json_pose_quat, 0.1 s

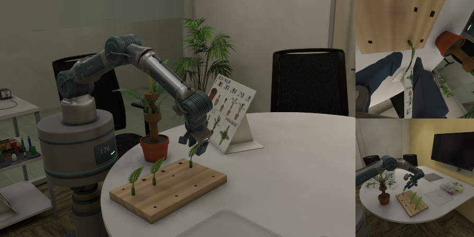R 637 -72 140, -34 55 -77, -79 28 55, 30. Base. Camera 1189 -1202 652, -45 84 -31, 89 46 -5
{"arm": {"position": [0.637, -0.072, 0.140], "rotation": [0.000, -0.494, 0.800, 0.341], "gripper": 0.030}, "base": [0.000, 0.000, 0.000]}

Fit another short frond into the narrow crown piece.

{"arm": {"position": [0.631, -0.060, 0.123], "rotation": [0.001, -0.491, 0.801, 0.342]}}
